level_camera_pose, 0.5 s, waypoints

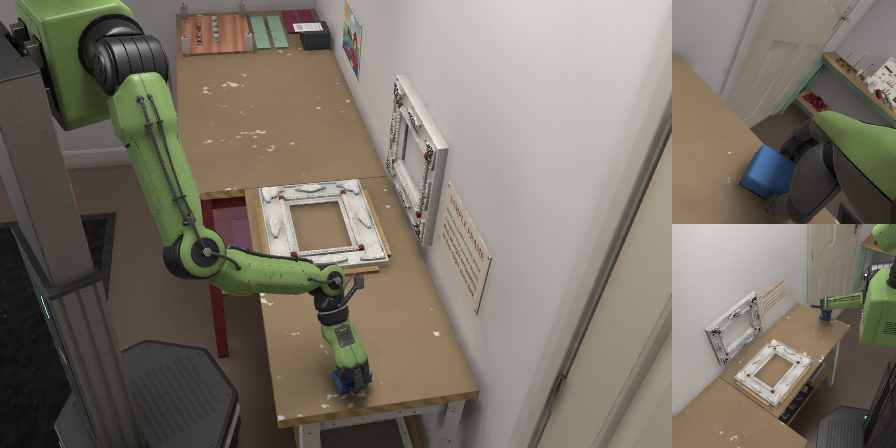R 70 1128 847, 1 100 -1, 45 -1 -89, 38, tips 15 20 124, 23 73 125, 7 73 125, -10 41 58. Base. Camera 1171, 2 64 77, 100 -3 0
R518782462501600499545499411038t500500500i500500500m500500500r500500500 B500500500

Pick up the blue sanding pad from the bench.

R510770471502600499573498431023t505546480i497475492m499476490r499502498
